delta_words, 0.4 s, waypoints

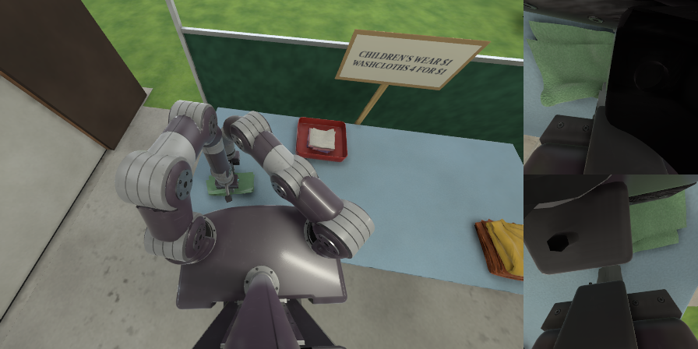R -149 813 402, 0 99 -14, -100 0 -4, 2. L -148 820 303, 0 100 2, 100 0 2, 6. Base. Camera 840, 0 91 42, 100 0 0

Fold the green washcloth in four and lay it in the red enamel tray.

R up 11 away 2 tipaway 1 close 2 L up 16 away 4 tipaway 1 open 1 B500500500
